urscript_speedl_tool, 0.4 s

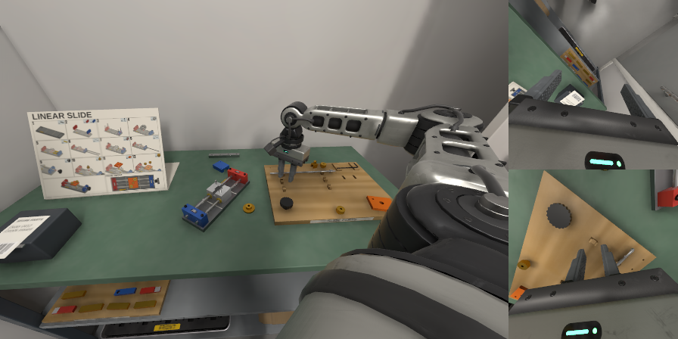R 109 359 457, 0 100 0, -78 0 63, 28. L -451 143 12, 0 100 0, -73 0 -68, 110. Base. Head -43 36. Camera 444, 0 59 81, 100 0 0

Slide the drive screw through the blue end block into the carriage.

speedl(in_tool([-0.218, -0.049, 0.011, 0.02, 0.00, 1.20]), a=5) # right
rq_move(189) # right
speedl(in_tool([0.000, 0.000, 0.000, 0.00, 0.00, 0.00]), a=5) # left
rq_move(0) # left
set_base([0.000, 0.000, 0.000])
set_head([0.00, 0.00])
